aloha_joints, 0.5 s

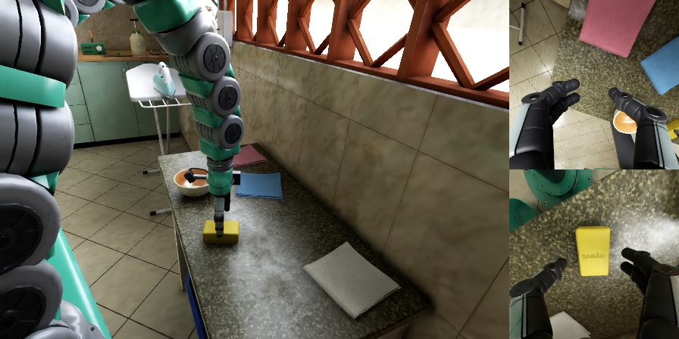R joints -19 8 -8 31 26 11 -47, 460 -48 64, 0 0 -100, 65 76 0, 79, tips 0 -49 146, 12 47 147, -12 48 147. L joints 17 14 -6 16 9 24 80, 684 327 171, 0 0 -100, 4 -100 0, 42, tips 0 30 146, 12 -29 147, -12 -29 147. Camera 130 -509 511, 60 64 -48, 74 -67 4
[0.302, 0.245, -0.101, 0.279, 0.156, 0.427, 1.400, 0.33, 0.000, 0.030, 0.146, 0.012, -0.029, 0.147, -0.012, -0.029, 0.147, -0.333, 0.140, -0.133, 0.545, 0.462, 0.193, -0.815, 0.63, 0.000, -0.049, 0.146, 0.012, 0.047, 0.147, -0.012, 0.048, 0.147]

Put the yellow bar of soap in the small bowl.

[0.302, 0.245, -0.101, 0.279, 0.155, 0.427, 1.400, 0.33, 0.000, 0.030, 0.146, 0.012, -0.029, 0.147, -0.012, -0.029, 0.147, -0.330, 0.141, -0.130, 0.549, 0.461, 0.187, -0.815, 0.63, 0.000, -0.049, 0.146, 0.012, 0.048, 0.147, -0.012, 0.048, 0.147]
